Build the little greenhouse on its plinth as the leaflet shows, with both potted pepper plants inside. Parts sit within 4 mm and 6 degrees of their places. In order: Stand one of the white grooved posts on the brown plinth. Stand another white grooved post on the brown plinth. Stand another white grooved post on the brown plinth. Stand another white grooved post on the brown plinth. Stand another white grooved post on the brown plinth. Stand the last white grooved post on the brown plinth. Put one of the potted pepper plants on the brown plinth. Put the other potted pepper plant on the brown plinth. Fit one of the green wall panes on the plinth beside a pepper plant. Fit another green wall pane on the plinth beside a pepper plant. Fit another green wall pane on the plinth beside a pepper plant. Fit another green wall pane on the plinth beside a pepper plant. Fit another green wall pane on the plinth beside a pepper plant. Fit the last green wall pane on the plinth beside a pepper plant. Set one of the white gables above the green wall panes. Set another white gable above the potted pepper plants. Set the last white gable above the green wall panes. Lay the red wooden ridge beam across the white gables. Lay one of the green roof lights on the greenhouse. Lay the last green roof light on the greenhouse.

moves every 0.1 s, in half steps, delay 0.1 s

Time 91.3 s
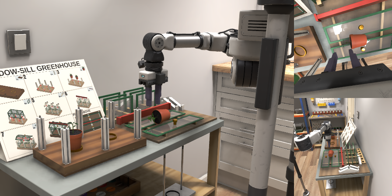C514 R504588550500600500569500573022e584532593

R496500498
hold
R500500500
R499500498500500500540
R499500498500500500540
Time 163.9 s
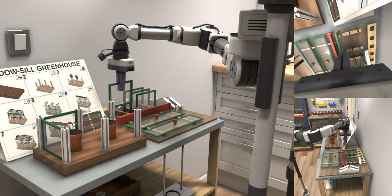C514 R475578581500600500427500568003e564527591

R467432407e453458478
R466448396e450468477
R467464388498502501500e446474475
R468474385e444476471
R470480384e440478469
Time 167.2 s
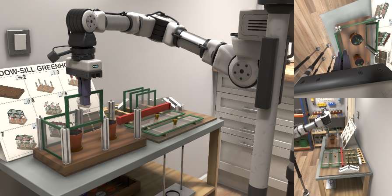C514 R457570483501600500429500570003e511517554

R500568500e494528506
R500574500e492536505
R500570500e494532506
R500558500e495526503
R500544500e498518504
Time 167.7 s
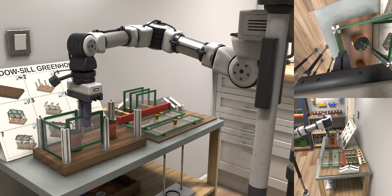C514 R457586482501600500429501570003e509524556

R500528500
R500518500
R500510500
hold
hold
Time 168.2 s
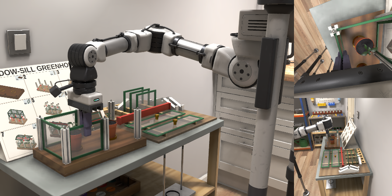C514 R457592482501600500429500570003e509527556

R500502500500500500515
hold
hold
hold
hold
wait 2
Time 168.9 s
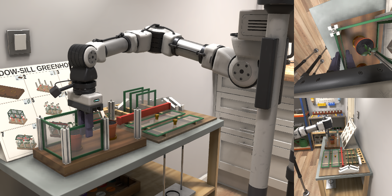C514 R457592482501600500429500570018e508527556

hold
R500480500
R501460502
R502440503
R504436510e512470504
R512444535e528468522
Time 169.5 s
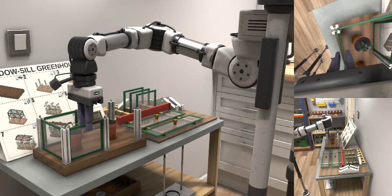C514 R457584483501600500429500570018e510523556

R521460563e545478545
R529476591e562490565
R533488605499498498500e571500571
R535496612e578504571
R534500614e583508568
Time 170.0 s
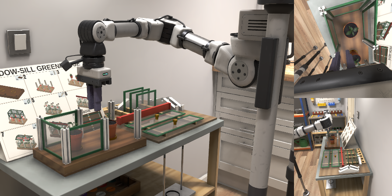C514 R462576499500600500429500570018e521520567

R532504615e583510561
R532506615e583510554
R530506616
R529506614
R528508615e577518536
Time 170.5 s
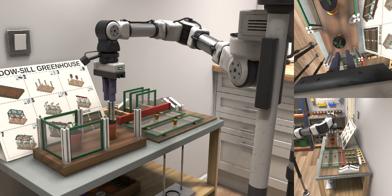C514 R471577528501600499428501570018e542522582

R526510616501498502500e575510529
R526510616
R523512615
R523512615
R520512615e550512511
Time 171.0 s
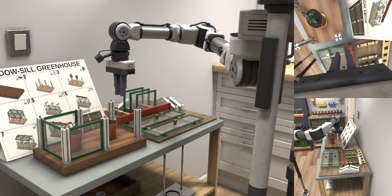C514 R477579556500600499428500569018e561527590

R520510615502500499500e543508508
R519510616e535510506
R519510616e529512505
R517512617500498500500e524512504
R514510616e515508502
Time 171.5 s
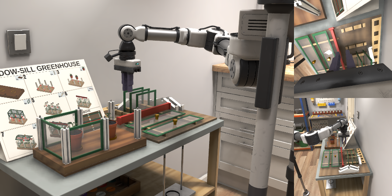C514 R482582588500600499427500569018e573531592

R514510616
R511510616
R509510612
R508510595
R505508572e487504499
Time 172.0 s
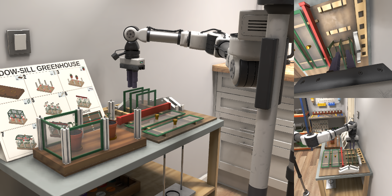C514 R485584614500600499427501568018e572534593

R502504544e487496499
R499500522
hold
hold
hold
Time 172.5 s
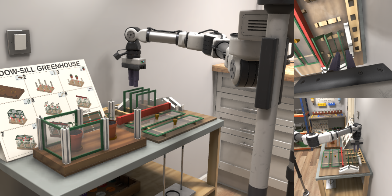C514 R486585625500600499427500568018e570534592

R500500500
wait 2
R500518500
R500538500500498500500
R502556499
R500556500
R502542499
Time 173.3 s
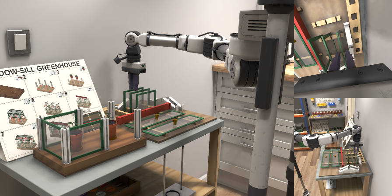C514 R486592625500600500426500568018e570538593

R500522500
R500506500
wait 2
R500500500500500500482
hold
R500500500
hold
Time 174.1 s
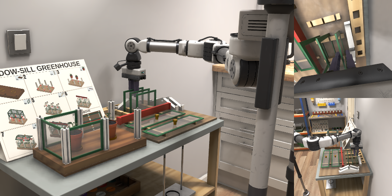C514 R486597625500600500426500568018e570541593

hold
hold
hold
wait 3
R500482500e503482498
R500464500
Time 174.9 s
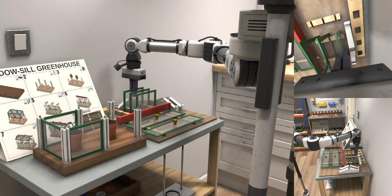C514 R486597625500600499426500568003e570540593

R500446500
R498442497
R490436492
R481434481
R466432458e477462491
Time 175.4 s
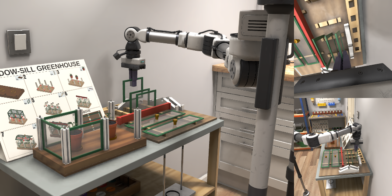C514 R485584624500600500426500568003e570534593

R457438435500502500500e472460489
R453446414e472468489
R455456403e475476490
R461466397e477478491
R464472395e477482491
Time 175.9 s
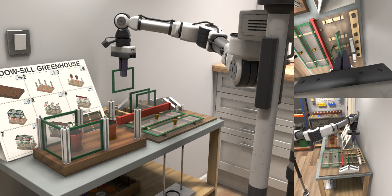C514 R475570605500600500427500568003e563526590

R467478391498502501500e475484490
R468480390e469484489
R470482389e468484487
R470484389e462482484
R472488388
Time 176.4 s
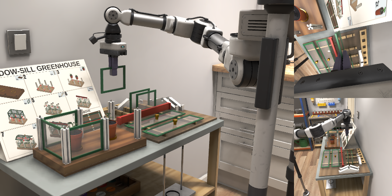C514 R466564575499600500428500569003e554521587

R475488388500502500500
R475488388e453486478
R475488388e450480473
R476492387e446484470
R477494392e448488469
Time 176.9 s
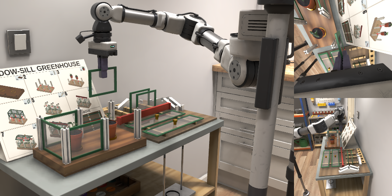C514 R460562550500600500428500570003e545518582

R480500408e455494474
R487506430497502499500e466498479
R493508459
R497506483
R498502497
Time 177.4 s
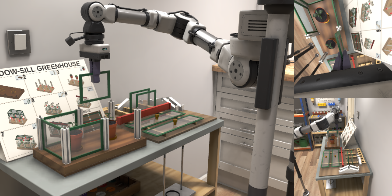C514 R457562532500600499429501570003e535516576

hold
R500500500
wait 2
R500512500503500501500
R500522500
R500528500
R500522500
